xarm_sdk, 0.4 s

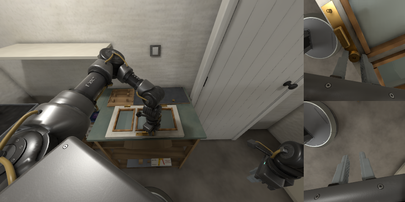R 405 -280 111, 0 0 -100, 92 -39 0, 22. L 414 195 48, 0 0 -100, 99 -15 0, 26. Base. Head 29 43. Camera 123 39 622, 64 35 -68, 48 -88 0
right.set_servo_cartesian([404.6, -279.8, 111.0, 179.9, 0.0, 66.8])
right.set_gripper_position(168)
left.set_servo_cartesian([413.7, 195.4, 48.1, 180.0, 0.0, 81.1])
left.set_gripper_position(198)
base.move(0.0, 0.0, 0.0)
head.move(28.7, 43.0)

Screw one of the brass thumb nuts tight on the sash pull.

right.set_servo_cartesian([404.7, -279.6, 111.0, 179.9, 0.0, 66.8])
left.set_servo_cartesian([414.0, 195.7, 47.6, 180.0, 0.0, 138.9])
